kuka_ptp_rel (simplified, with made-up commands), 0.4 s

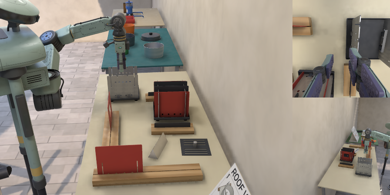R joints -74 112 70 101 -116 -104 -7, 652 135 219, 1 0 -100, 47 89 1, 30. Torso joints 616. Base. Camera -16 -1260 805, 45 77 -45, 86 -51 -2

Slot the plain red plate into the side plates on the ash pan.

PTP_REL {A1 1.62, A2 3.17, A3 -4.18, A4 10.84, A5 -6.62, A6 3.40, A7 -13.87}
